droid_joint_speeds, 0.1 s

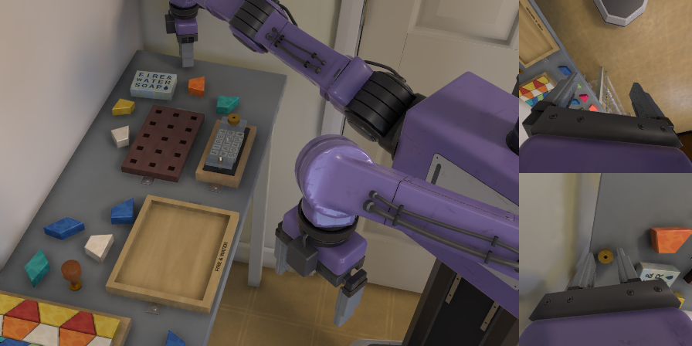R joints 145 78 -95 34 68 -88 -49, 16 -856 28, 0 0 -100, 51 86 0, 39. L joints 132 5 76 82 99 108 -143, 418 -68 280, 0 0 -100, 0 100 0, 94. Torso joints 728. Camera 821 213 973, -50 -49 -71, -73 68 5

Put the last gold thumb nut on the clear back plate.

[-0.01, 0.03, 0.06, 0.00, -0.05, 0.05, -0.02, 0.59, 0.00, 0.00, 0.00, 0.01, 0.00, 0.00, 0.00, 0.00, 0.000]
